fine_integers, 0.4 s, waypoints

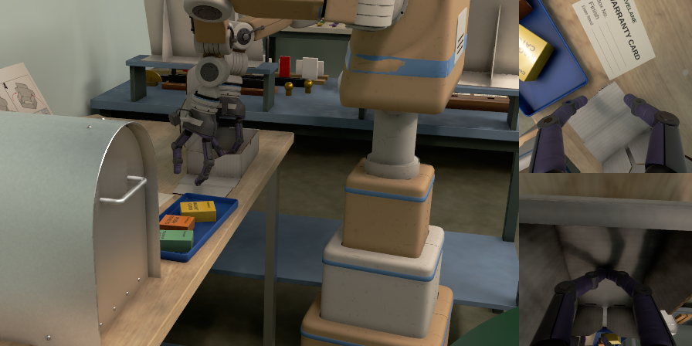R 434 -12 18, -4 28 -96, -99 -16 -1, 0, tips 0 -6 144, 0 5 145. L 416 236 49, 19 17 -97, 91 -41 10, 55, tips 0 36 146, 0 -35 147. Base. Camera -249 1589 580, 32 -89 -33, -94 -35 2
43352,-1187,1752,-22337,18966,3194,0,0,-581,14404,0,498,14496,41563,23573,4900,-25760,-16861,-3872,5469,0,3596,14584,0,-3534,14678,0,0,0

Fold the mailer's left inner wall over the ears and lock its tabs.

43078,-1356,629,-22389,19035,3219,0,0,815,13761,0,-1782,13346,41752,23469,2096,-25892,-16566,-4113,5498,0,3556,14630,0,-3568,14683,20,4,3
